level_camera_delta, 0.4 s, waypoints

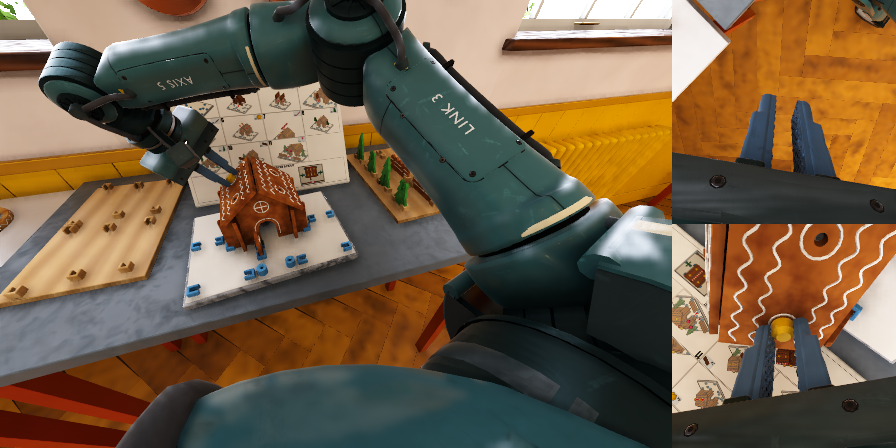R -217 230 390, 30 83 47, -45 56 -70, 17. L -500 73 -22, -1 100 0, 79 0 -61, 15. Base. Head -32 43. Camera 364, 0 68 73, 100 0 0

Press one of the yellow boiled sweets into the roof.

R502504501500500501496 L500500500 B500500500
